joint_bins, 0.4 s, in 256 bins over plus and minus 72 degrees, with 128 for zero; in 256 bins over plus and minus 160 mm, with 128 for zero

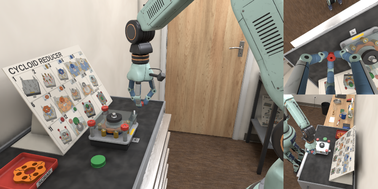R joints 34 20 100 4 56 -69, 401 -275 1057, -1 0 -100, 84 55 -1, 18, tips 0 -16 145, 16 9 146, -15 8 145. Torso joints 304. Base. Camera 222 431 1380, 22 -90 -37, -97 -24 0

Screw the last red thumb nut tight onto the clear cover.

124 124 128 127 132 56 5 128 128 128 128 128 128 128 128 128 128 128 128 128
